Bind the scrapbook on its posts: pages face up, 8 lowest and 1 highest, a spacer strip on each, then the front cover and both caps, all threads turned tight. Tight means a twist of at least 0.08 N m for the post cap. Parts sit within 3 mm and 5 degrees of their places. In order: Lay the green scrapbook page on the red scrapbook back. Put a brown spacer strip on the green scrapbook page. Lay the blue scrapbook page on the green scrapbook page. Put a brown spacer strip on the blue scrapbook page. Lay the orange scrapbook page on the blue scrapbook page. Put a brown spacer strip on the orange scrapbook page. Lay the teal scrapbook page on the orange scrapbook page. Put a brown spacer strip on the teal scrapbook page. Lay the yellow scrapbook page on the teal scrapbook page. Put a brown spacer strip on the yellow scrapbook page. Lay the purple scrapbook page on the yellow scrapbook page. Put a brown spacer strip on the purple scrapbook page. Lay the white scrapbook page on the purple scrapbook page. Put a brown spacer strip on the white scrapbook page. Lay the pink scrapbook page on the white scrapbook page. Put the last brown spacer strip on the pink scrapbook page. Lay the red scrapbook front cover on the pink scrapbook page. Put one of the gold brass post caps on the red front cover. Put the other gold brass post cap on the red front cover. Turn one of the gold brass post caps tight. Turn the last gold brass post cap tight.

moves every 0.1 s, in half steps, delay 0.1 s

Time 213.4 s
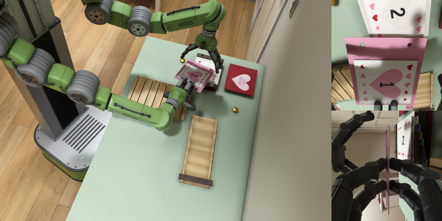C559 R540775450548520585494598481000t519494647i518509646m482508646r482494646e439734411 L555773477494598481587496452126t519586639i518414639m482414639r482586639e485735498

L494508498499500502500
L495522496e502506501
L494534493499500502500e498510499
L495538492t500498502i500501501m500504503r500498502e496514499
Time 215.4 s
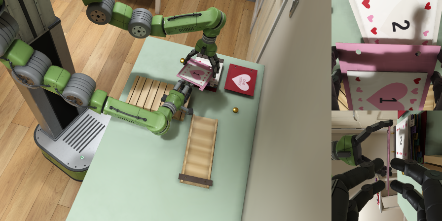C559 R537773442550522584494597478012t519486647i518515646m482514646r482488646e435736409 L557784480493598483588498453126t519576645i518427647m482428646r482575645e486738498

R493482386465514497500i500511501m500512501r500487501 L553530575527472491500
R500482379456516498500i500506500m500506500 L546526566522474491500
R503484377454514498500r500497500 L531518543515482493500
R503482377453514500500 L513506522510492495500
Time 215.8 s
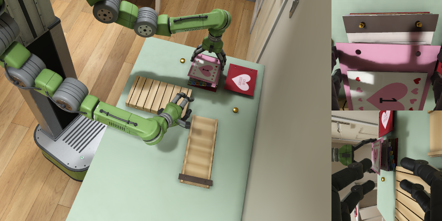C559 R536770416558542569492588453039t519472646i518527647m482528647r482473647e429735403 L568790494498600497595501470126t519576645i518427647m482428646r482575645e491738500

R502482375452514501500
R502482375454512502500
R504482375452512503500 L496498499
R505484378451510505500
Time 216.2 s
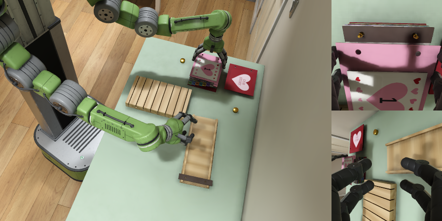C559 R538768388563563546486567427040t519472646i518528647m482528646r482472647e429730397 L569790496500600500596500471126t519576645i518427647m482428646r482575645e492739500

R505484378452510508500
R505484378452510508500
R504484380452508510500
R504484380451508512500
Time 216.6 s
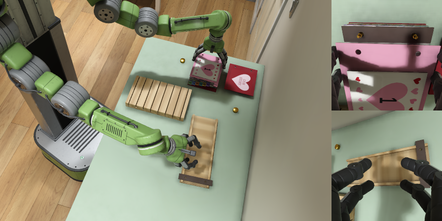C559 R539765360562577516478537410040t519472646i518528647m482528646r482472647e433723391 L569790496500600500596500471126t519576645i518427647m482428646r482575645e492739500

R505484382453508512500
R503488401462506511500
R503490424471504510500
R500494460481502506500
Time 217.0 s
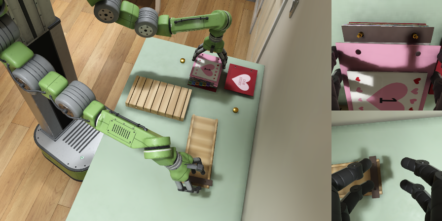C559 R541763336555583489472506404040t519472646i518528647m482528646r482472647e440714385 L569790496500600500596500471126t519576645i518427647m482428646r482575645e492739500

hold
hold
R497498501
hold
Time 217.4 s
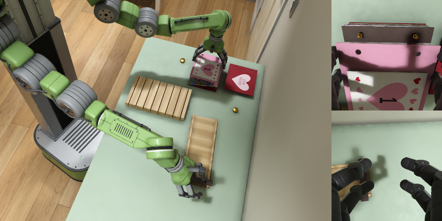C559 R541762333553583484471500404040t519472646i518528647m482528646r482472647e441712384 L569790496500600500596500471126t519576645i518427647m482428646r482575645e492739500

L498498499
L497498501
L500498511501498498500
L502498518t500494503i500511503r500479506
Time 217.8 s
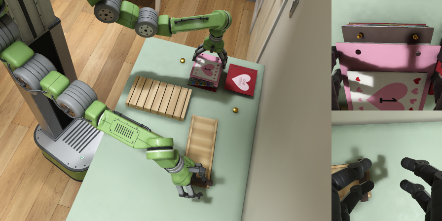C559 R541763332553583484471500404040t519472646i518528647m482528646r482472647e441712384 L569790497500600500596500472126t519576645i518427647m482428646r482575645e492739501

L501502520501498498500
L502510518
L500516511
L497516501t500495502i500508503m500513504r500485505
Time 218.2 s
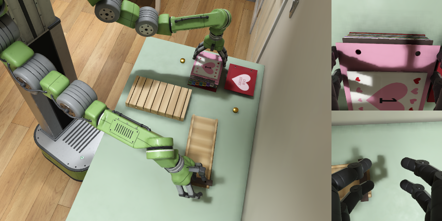C559 R541762333553583484471500404040t519472646i518528647m482528646r482472647e441712384 L570792501501600501596499473126t519576645i518427647m482427646r482575645e492739502

L496514499t500498501i500503501m500504502r500495502
L498508499t500501500i500499500m500499500r500501500
Li500499500m500499500r500501500
Lt500502499i500499499m500499500r500502499
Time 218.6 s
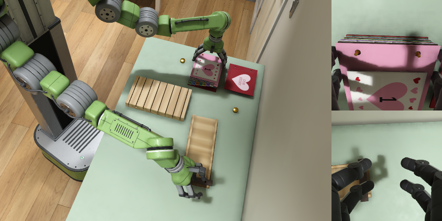C559 R541762333553583484471500404040t519472646i518528647m482528646r482472647e441712384 L570796501501600501596500473126t519577645i518425646m482426646r482577645e492740502

L496498500t500502498i500498499m500498499r500502499
Lt500505497i500495497m500494497r500505497
Lt500509495i500489494m500489494r500509495
L498498499t500509494i500489493m500489493r500510494
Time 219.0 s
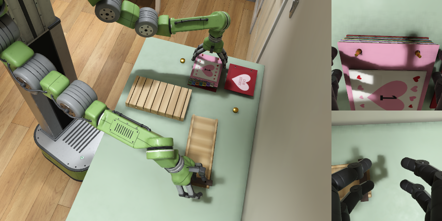C559 R541762333553583484471500404040t519472646i518528647m482528646r482472647e441712384 L570796501501600501596499473126t519581643i518422644m482422644r482580643e492740502

Lr500507496
Lt500502498r500503497
hold
hold
R481494512 L496490499
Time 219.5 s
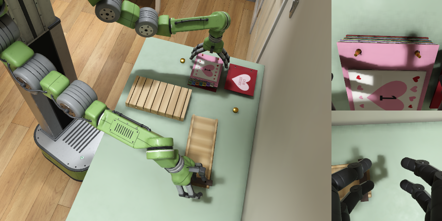C559 R541762333553583484471500404040t519472646i518528647m482528646r482472647e441712384 L570796501501600501596499473126t519588638i518413638m482412638r482588638e492740502

R460488528 L496478499500498500500t500497502i500501501m500501501r500500501
R431484547e448568536 L499464497500488500500t500495503i500505503m500505503r500496503
R410476565e429572548 L502454494499474497500t500495503r500495503e510488497
R396474572 L505460487495452496500i500504502
